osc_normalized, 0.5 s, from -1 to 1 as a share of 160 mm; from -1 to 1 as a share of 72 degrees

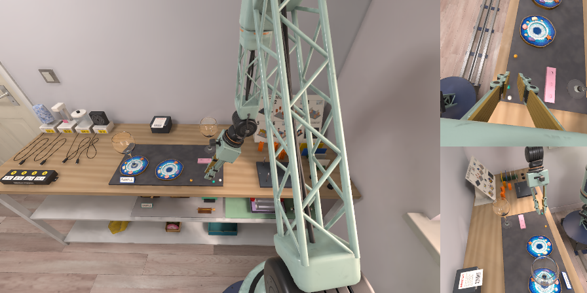R 600 -51 75, 21 38 -90, 89 -45 2, 24. Base. Camera 54 171 784, 66 -34 -67, -46 -89 0

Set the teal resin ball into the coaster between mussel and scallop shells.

[-0.079, -0.052, -0.090, 0.012, -0.004, -0.022, 0.72, 0.000, 0.000, 0.000]
